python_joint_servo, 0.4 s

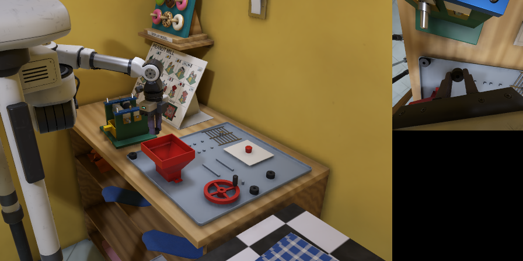R joints -75 99 94 124 85 82 -154, 628 91 86, 0 0 -100, 97 26 0, 26. Torso joints 627. Base. Camera -77 -887 693, 61 65 -46, 73 -68 1
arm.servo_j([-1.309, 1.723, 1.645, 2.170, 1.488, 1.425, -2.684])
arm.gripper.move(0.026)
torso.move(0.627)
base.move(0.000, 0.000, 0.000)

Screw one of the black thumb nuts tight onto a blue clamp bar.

arm.servo_j([-1.394, 1.800, 1.506, 2.039, 1.336, 1.529, -2.748])
arm.gripper.move(0.000)
